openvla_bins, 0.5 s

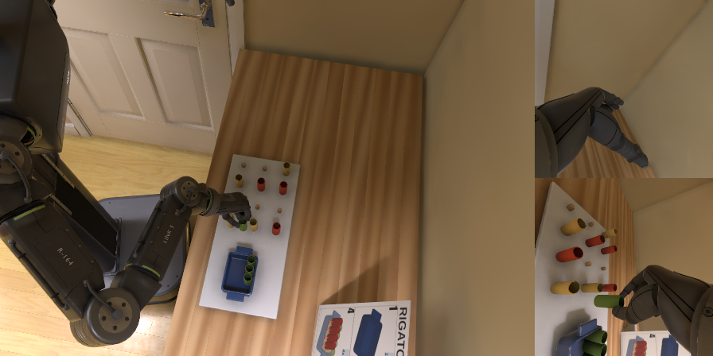R -63 106 1094, 29 72 63, 81 -53 23, 7, tips 13 26 104, 13 54 105, 6 37 54, -8 33 49, -18 33 45. L -48 -372 871, 79 61 12, -46 70 -54, 81, tips 13 10 103, 18 -89 104, 3 -89 105, -11 -90 102, -24 -88 86. Camera 1165, 2 -42 -91

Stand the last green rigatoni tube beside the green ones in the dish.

130 201 95 128 149 174 0 128 128 128 128 128 128 128 128 128 127 129 127 128 129 127 128 128 128 128 128 128 255 128 128 128 128 128 128 128 128 128 128 128 128 128 128 128
